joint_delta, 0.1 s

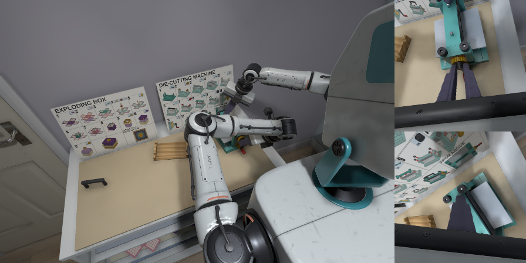R joints 97 14 -100 61 -79 65 -96, 638 -24 120, 24 28 -93, -57 -73 -37, 0. L joints 96 -5 -104 96 64 -95 -74, 468 -41 81, 55 22 -81, 12 -98 -18, 16. Torso joints 352. Base. Camera -36 302 784, 67 -17 -73, -31 -95 -6

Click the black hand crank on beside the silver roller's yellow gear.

R490496495498504506497501 L505503488487488514491485 B500500500
